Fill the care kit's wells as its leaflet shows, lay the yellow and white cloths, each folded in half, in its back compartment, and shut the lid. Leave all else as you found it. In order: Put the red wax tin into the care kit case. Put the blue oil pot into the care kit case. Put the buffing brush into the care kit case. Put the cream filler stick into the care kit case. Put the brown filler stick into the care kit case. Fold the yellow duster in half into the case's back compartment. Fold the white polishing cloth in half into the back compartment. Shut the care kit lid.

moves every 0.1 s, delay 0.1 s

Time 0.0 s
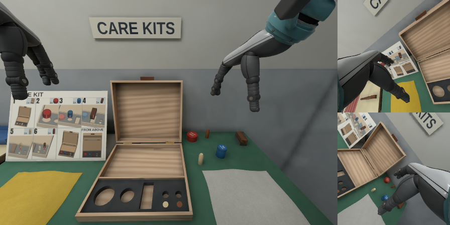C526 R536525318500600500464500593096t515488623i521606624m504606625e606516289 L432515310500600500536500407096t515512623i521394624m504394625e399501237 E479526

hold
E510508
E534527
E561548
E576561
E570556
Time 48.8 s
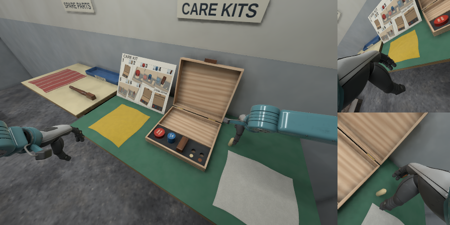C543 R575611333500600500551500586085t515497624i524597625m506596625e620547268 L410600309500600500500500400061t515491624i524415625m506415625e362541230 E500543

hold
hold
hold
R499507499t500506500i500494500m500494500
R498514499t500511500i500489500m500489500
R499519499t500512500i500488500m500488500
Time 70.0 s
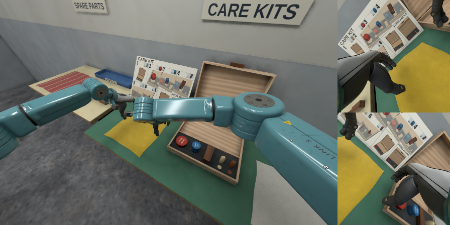C543 R490609340500600500551500586061t516509625i524585626m506585625e551551298 L447609366500600500449500414061t515491624i524415625m506415625e397557284 E500543

B513530500
B508517500
hold
hold
hold
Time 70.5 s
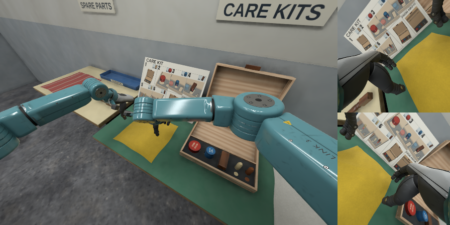C543 R490609340500600500551500586061t516509625i524585626m506585625e548551299 L447609366500600500449500414061t515491624i524415625m506415625e394557285 E500543

hold
hold
hold
hold
R499508500e499510498 L499508500
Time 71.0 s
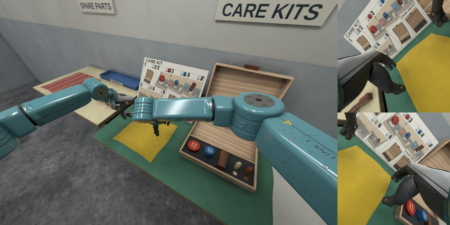C543 R490609340500600500551500586061t516509625i524585626m506585625e548551300 L447609366500600500449500414061t515491624i524415625m506415625e394557286 E500543

R498518500e498519496 L499518499
R498528499e496522495 L499528499
R498532499500501500500e495524494 L498532499
R499528499e496524493 L498527499
R499521499 L499520499
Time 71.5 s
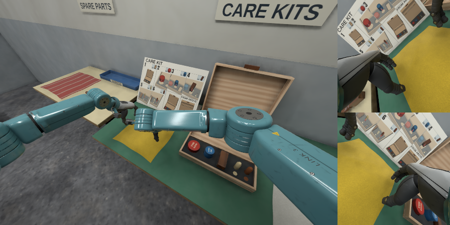C543 R489621339500600500551500586061t516509625i524585626m506585625e546560298 L447621365500600500449500414061t515491624i524415625m506415625e395561285 E500543

R499516499 L500516500
R500515499e498513496 L500516500
R500514500e499514495 L499514500
R501513500e499512495 L500512499
R500507500e499507497 L500507500
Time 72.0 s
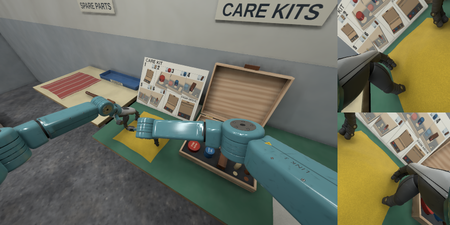C543 R489630339500600500551500586061t516509625i524585626m506585625e545568295 L446630365500600500449500414061t515491624i524415625m506415625e397565284 E500543

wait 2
Rt499499499
Rt500503500i500499500m500497501 Lt500497500i500503500m500502500
R501504501t500506500i500496500m500495500 L500503501t500495500i500505500m500505500
R502503502 L501503502
R502503503t500505500i500496500m500495500 L502504502i500505500
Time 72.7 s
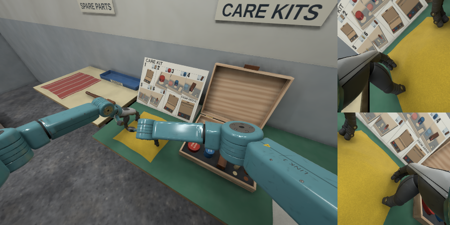C543 R489630340500600501551499586060t515509624i524583626m506584625e544570294 L447630366500600501449501414059t515491624i524418625m506417625e398566285 E500543

R502503504t499500500i500496500m500495500 L501504502t500495500i500505500m500505500
R503503503i500495500m500495500 L501504503t500499500i500505500
R503503503i500495500m500495500 L502504503i500505500m500504500
R502503503i500495500m500495500 L502504503i500505500m500504500
R502504503t500501500i500494500m500495500 L501504502t500499500i500505500m500504500
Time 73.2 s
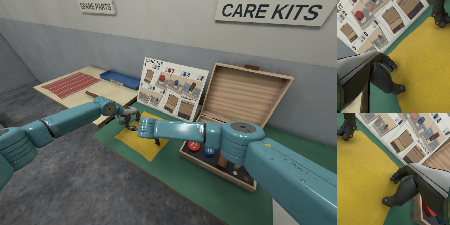C543 R490630341500600501551499586054t515508624i524577626m506578625e545569295 L447630367500600500449500414054t515492624i524424625m506423625e399566286 E500543

R502504503t500501500i500494500m500495500 L501504502i500505500m500504501
R502504503i500494500m500495500 L501504503i500505500m500504501
R502504503i500494500m500495500 L502504503i500505500m500504500
R502504503t500501500i500494500m500495500 L502504503i500505500m500504500
R502504503i500494500m500495500 L501504502i500505500m500504500
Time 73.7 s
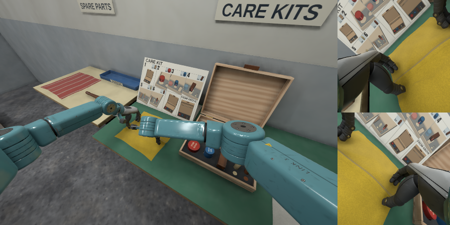C543 R491630343500600501551499586049t515507624i524571626m506571625e545569295 L448630369500600501449501414048t515493624i524430625m506429625e401566287 E500543

R502504503i500494500m500496500 L501504502i500504500m500504500
R502504503i500494500m500496500 L501504503i500505500m501504500
R502504502i500494500m500496500 L501504503i500505500m501504500
R502504502i500494500m500496500 L501504503i500504500m500504500
R501504502i500494500m500496500 L502505502i500504500m500504501
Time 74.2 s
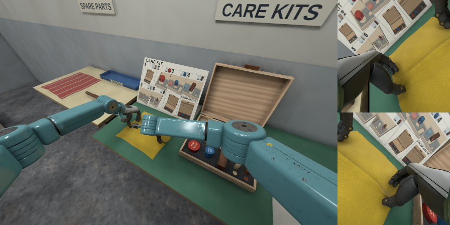C543 R492630345500600501552499586041t515507624i524562626m506564625e546569295 L449630370500600500449501414041t515493624i524437625m507436625e403566288 E500543

R501504502i500494500m500496501 L501505502i500504500m500504501
R501504502i500494500m500496501 L501504503i500504500m500504500
R501505502i500499499m500495500 L501505503i500504500m500504500
R501505502m500495500 L501505502i500504500m500504500
R501505502m500495500 L501504502i500503501m500504501
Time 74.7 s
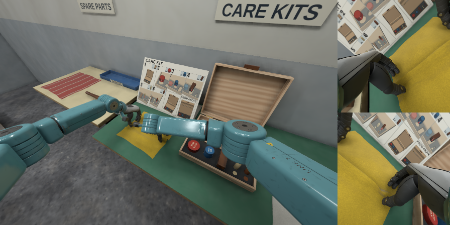C543 R493630346500600501552499586034t515508624i524555626m506558625e546569295 L450631372500600500449500414036t515494624i523443625m506442625e405567289 E500543

R501504502t501509500i500498500m500499500 L501505502i500503500
R501504501t501519499i499493499m500496498 L501505501i500504500m500504500
Rt502528497i498489497m499493496 Li501504500m500504500
Rt502530495i497486495m499490495
Rt502526494i498488496m499490496 Li500504499m500504500
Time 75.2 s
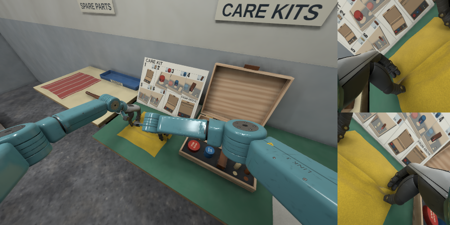C543 R493630347500600500551500586021t515516624i523552624m506552623e546569295 L451630373500600501449501414029t515493624i523449625m506448625e406567290 E500543

Rt502519495i498492498m500492498 L499505499t501484499m500504498
Rt499495502i502508504m501507505 Lt501475497i497506497m499507496
Ri502509503m501503504 Lt502468494i497509496m499511494
Rt500505500i501501501m500502502 Li497509497m499509496
Rt501515496i499494498m499494497 Lt502479495i498507497m499507498
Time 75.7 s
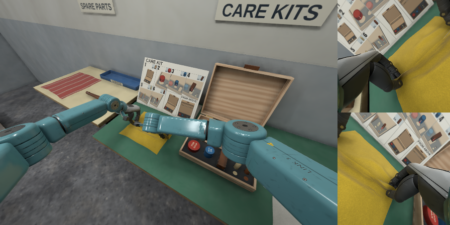C543 R493631347500600500551500586003t516530623i522547624m507548624e546569295 L450631372500600500449500414007t515477623i522457622m506455622e406567290 E500543

Rt502522493i497489496m499491495 Lt501483496m499506499
Rt501521493 Lt502481495
Ri497490496m499492496 Lt502480495
Rm500492496
Rt502519493i498489495 Lt502480494
